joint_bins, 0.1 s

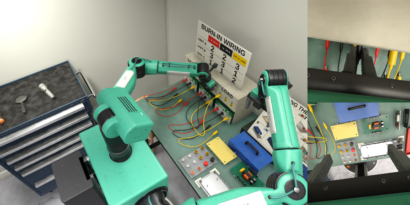R joints 97 21 -69 78 -88 114 -121, 643 -95 1216, 0 0 -100, 0 -100 0, 110. L joints 84 45 -89 82 71 -68 41, 756 314 974, 39 0 -92, 0 -100 0, 11. Torso joints 660. Base. Camera 1 -417 2004, 29 60 -75, 86 -50 -7

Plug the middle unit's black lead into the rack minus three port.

128 128 128 128 128 128 128 255 128 129 128 130 128 128 128 16 128 128 128 128
